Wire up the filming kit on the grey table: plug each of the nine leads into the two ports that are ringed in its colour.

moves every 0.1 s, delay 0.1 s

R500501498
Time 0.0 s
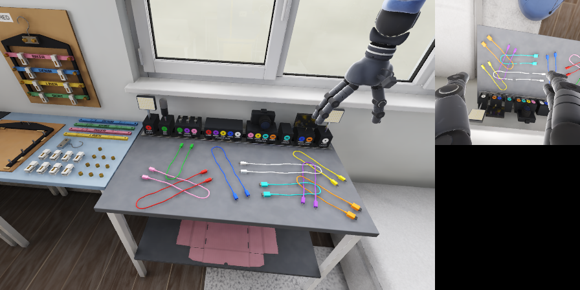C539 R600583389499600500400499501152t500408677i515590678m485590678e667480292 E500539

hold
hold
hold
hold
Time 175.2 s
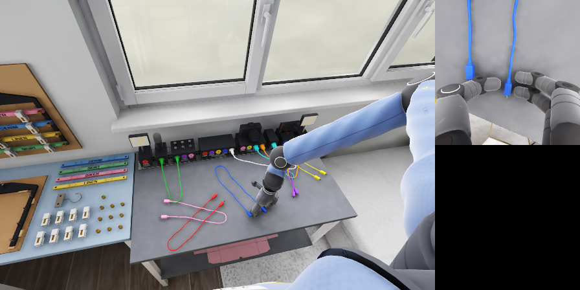C548 R558739363500600500576500565024t500477658i515523659m485523659e648583364 E484549

Rt500502501i500498501m500498501
R501503500t500504501i500496501m500496501
R501502500t500504500i500495500m500495500
Rt500504500i500495500m500495500
Rt500503500i500495500m500495500
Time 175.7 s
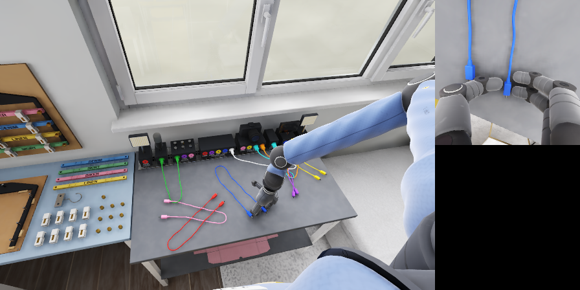C548 R558739363500600500576500565016t500480659i515518660m485518660e649583364 E484549

Rt500503500i500495500m500495500
Rt500503500i500495500m500495500
Rt500501500i500495500m500498500
Rt500498500i500495500m500501500
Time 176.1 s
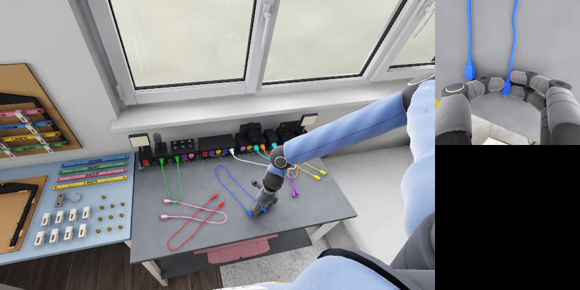C548 R558739363500600500576500566009t500483659i515513660m485514660e649583364 E484549

Ri500495500
Ri500494500
Ri500494500
Ri500494500
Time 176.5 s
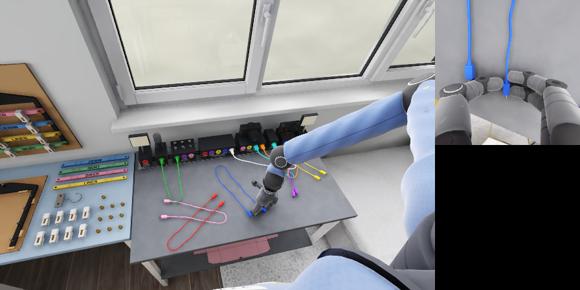C548 R558739363500600500576500566009t500480659i515508661m485515661e649583364 E484549

Rt500507497i500496497m500495498
Rt500515492i500491493m500489494
Rt500519490i500488491m500485492
Rt500514492i500490493m500488494
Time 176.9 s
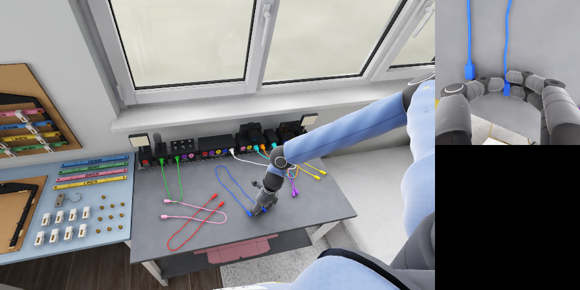C548 R558739363500600500576500566005t500483658i515506660m485514660e649583364 E484549

Ri500489493
Rt500514492
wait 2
R500490499
R500478499499501500500
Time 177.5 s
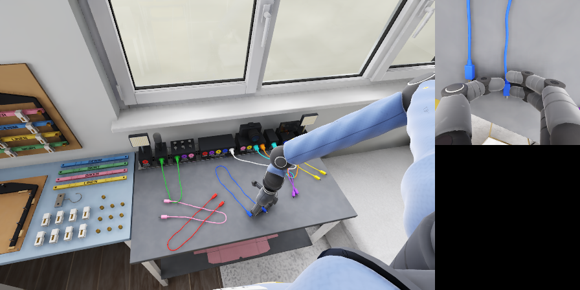C548 R558739363500600500576500566004t500483658i515506660m485514660e649583364 E484549

R500474500499506500500
R501478500499512501500t500516491i500487492m500486493
R499480500499520502500t500518489i500486491m500485492
R499480502499527502500t500515492i500488493m500487494
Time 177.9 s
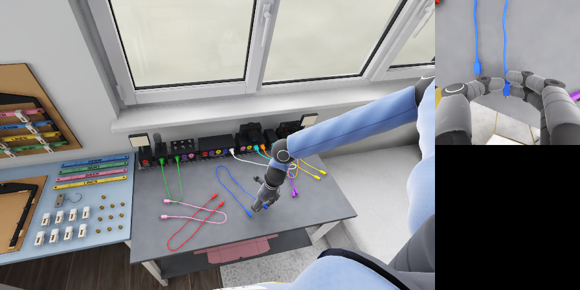C548 R558729363500600500581500559004t500484658i515506660m485514660e653577361 E484549

R497479504499531503500e485489514
R496480507499532503500t500517490i500486492m500486493
R492482510499533504500t500519488i500484490m500484491
R489484513499533504500t500520488m500483491
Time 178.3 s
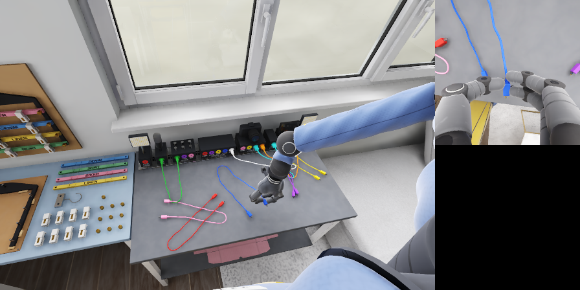C548 R557721364496600500596503527004t500484658i515506660m485514660e659574357 E484549

R489488515500532503500
R487491517501532503500e469497527
R486495519501533503500
R485497519501533503500
